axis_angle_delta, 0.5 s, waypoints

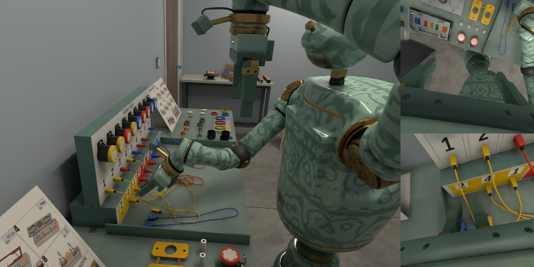R 599 -12 122, 70 -8 -71, -11 -99 0, 21. L 348 220 491, 0 0 -100, 0 -100 0, 110. Base. Camera 432 711 620, -1 -93 -38, -100 0 4

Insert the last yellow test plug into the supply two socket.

right position: -9.3 -2.3 -5.3; rotation: -0.02 0.04 -1.00 9.1
left position: 0.0 0.0 0.0; rotation: 0.56 -0.83 -0.03 0.1
base: 0.0 0.0 0.0
